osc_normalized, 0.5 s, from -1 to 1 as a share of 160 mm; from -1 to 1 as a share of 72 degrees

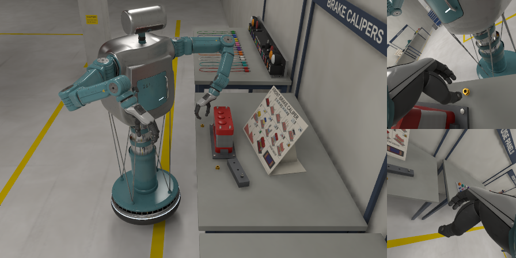R 578 -392 318, 0 0 -100, 98 17 0, 59, tips 15 10 125, 24 84 125, 6 84 125. L 325 200 74, 0 0 -100, 22 98 0, 34, tips 15 -22 124, 24 -71 125, 6 -71 125. Base. Camera 1511 -1087 1074, -59 61 -53, 71 70 1

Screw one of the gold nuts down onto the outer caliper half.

[0.000, 0.000, 0.000, 0.000, 0.000, 0.000, -0.22, 0.000, 0.000, 0.000, 0.000, 0.000, 0.000, 0.000, 0.000, 0.000, -0.002, 0.002, -0.253, 0.000, 0.004, -0.011, 0.30, 0.000, 0.000, 0.000, 0.000, 0.000, 0.000, 0.000, 0.000, 0.000, 0.000, 0.000, 0.000]
